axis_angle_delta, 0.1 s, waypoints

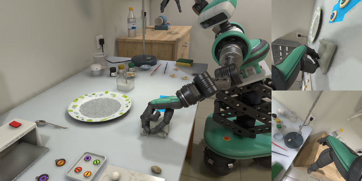R 521 28 323, 0 0 -100, 100 0 0, 96, tips 15 -12 123, 21 106 124, 4 106 125, -13 107 122, -28 104 102. L 377 892 17, 24 53 -81, -97 21 -15, 0, tips 16 -44 120, 22 -61 124, 6 -58 123, -10 -40 62, -21 -39 56. Camera 210 1420 414, 35 -84 -42, -93 -37 -3

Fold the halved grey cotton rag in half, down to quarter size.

right position: 0.1 0.0 0.0
left position: 0.0 0.0 -0.1; rotation: -0.40 -0.92 0.01 0.6; gripper: 0.7; thumb: -0.1 0.7 0.4; index: 0.1 -0.1 0.0; middle: 0.0 -0.1 0.1; ring: 0.0 0.0 -0.3; little: 0.0 0.0 -0.2
